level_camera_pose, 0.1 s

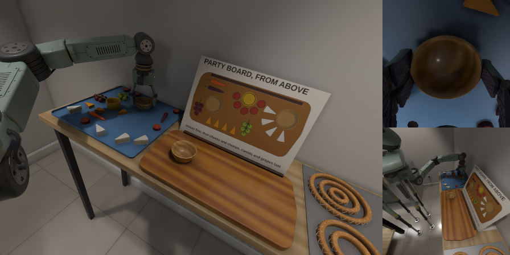R -156 396 702, 0 100 0, 100 0 4, 80. Base. Camera 435, 10 58 81, 99 -16 0
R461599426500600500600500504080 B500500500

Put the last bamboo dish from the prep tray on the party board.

R461598426500600500600500504074
